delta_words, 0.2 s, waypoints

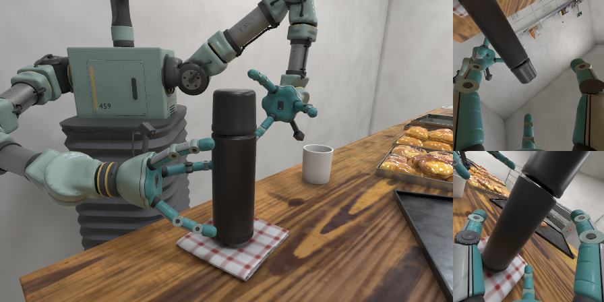R -27 187 435, 100 -1 -4, -4 -4 -100, 142, tips 0 -82 147, 71 41 146, -71 41 146. L 92 92 580, -39 0 -92, 92 0 -39, 142, tips 0 82 146, 71 -41 147, -71 -41 147. Camera 322, 0 30 95, 100 0 0

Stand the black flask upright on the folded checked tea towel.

R left 59 up 14 away 3 tipaway 0t500500500i500500500m500500500 L left 1 tipaway 0i500500500m500500500
